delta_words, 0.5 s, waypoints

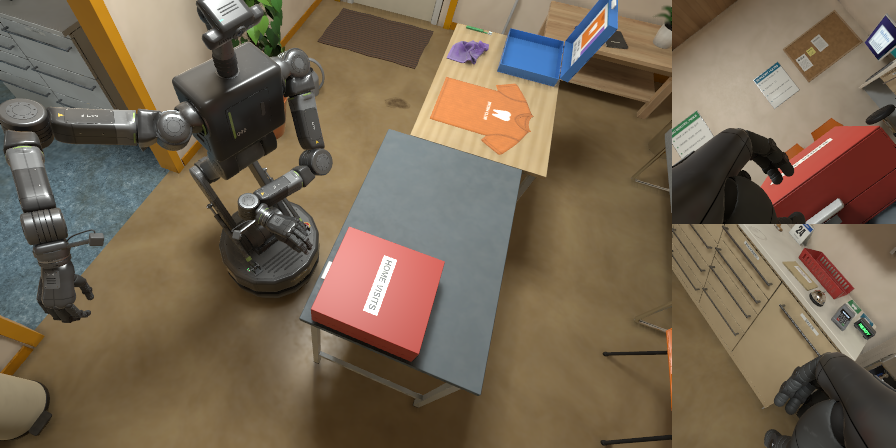R -579 887 303, 1 100 0, 3 0 -100, 24, tips 15 27 124, 21 67 125, 4 66 125, -12 67 122, -28 69 109. L -74 1051 548, 64 67 -38, -57 74 34, 36, tips 15 -21 124, 24 -72 125, 6 -73 125, -10 -40 66, -22 -39 59. Base. Camera 1949, 3 85 52, 100 -3 0

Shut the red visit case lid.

R right 0 ccw 1 open 1t500500500i500500500m500500500r499500500l501500500 L near 1 tipaway 0 open 1t500500500i500500500m500499500l500500500 B500500500
